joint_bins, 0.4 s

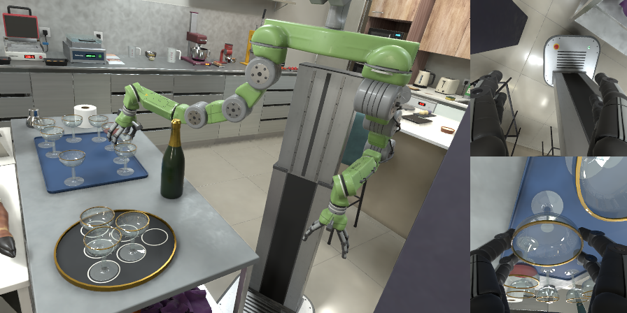R joints 80 27 27 47 148 98 67, 175 -818 120, 2 -34 -94, 100 4 0, 83, tips 19 -52 147, 18 47 146, -18 46 146, -18 -49 147. L joints -11 -57 7 134 149 101 -110, 132 186 5, 0 0 -100, 0 -100 0, 126, tips 18 74 147, 18 -74 147, -18 -74 147, -18 74 147. Torso joints 827. Base. Camera 1168 265 744, -82 -40 -42, -49 86 14

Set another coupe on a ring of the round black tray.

128 126 144 133 117 153 116 135 128 130 128 128 125 128 128 125 128 128 131 128 130 128 128 128 128 128 126 255 128 128 128 128 128 128 128 128 128 128 128 128 128 128 128 128
